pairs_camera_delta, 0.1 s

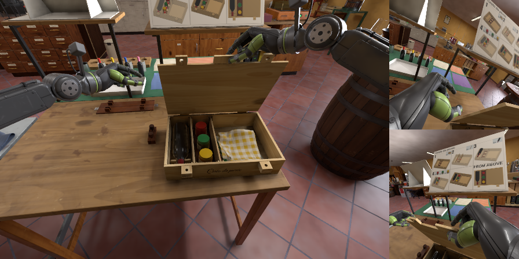R 109 -219 506, -77 41 49, -12 -84 52, 5, tips 15 32 124, 16 61 126, 6 43 74, -10 40 66, -21 39 60. L -192 -175 585, 85 9 52, 30 73 -62, 17, tips 15 -24 124, 15 -69 125, 6 -43 74, -10 -40 66, -21 -39 60. Base. Head -6 42. Camera 543, 0 -74 -67

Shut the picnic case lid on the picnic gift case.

R: position x=+0 y=+17 z=-10 rotation rx=+3.3 ry=-0.4 rz=-1.1 grip=-1 thumb thumb_x=+0 thumb_y=+1 thumb_z=+0 index index_x=+0 index_y=+0 index_z=+0 middle middle_x=+0 middle_y=+0 middle_z=+0 ring ring_x=+0 ring_y=+0 ring_z=+0 little little_x=+0 little_y=+0 little_z=+0 | L: position x=-7 y=+8 z=+1 rotation rx=-0.8 ry=-0.8 rz=+3.8 grip=+1 thumb thumb_x=+0 thumb_y=+0 thumb_z=+0 index index_x=-1 index_y=-1 index_z=+0 middle middle_x=+0 middle_y=+0 middle_z=+0 ring ring_x=+0 ring_y=+0 ring_z=+0 little little_x=+0 little_y=+0 little_z=+0 | base forward=+0 left=+0 turn_left=+0.0
